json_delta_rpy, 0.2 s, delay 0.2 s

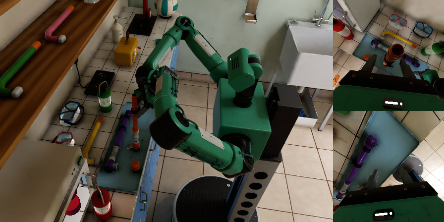R 509 -147 997, 1 1 -100, -69 -73 -2, 59. L 505 56 1163, 56 18 -81, 30 -95 0, 70. Camera 305 950 2022, 6 -72 -69, -99 -12 5

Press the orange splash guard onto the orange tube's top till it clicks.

{"left": {"position": {"x": -21.9, "y": -1.8, "z": -6.6}, "rotation": {"roll": -0.7, "pitch": 3.0, "yaw": -1.7}}}
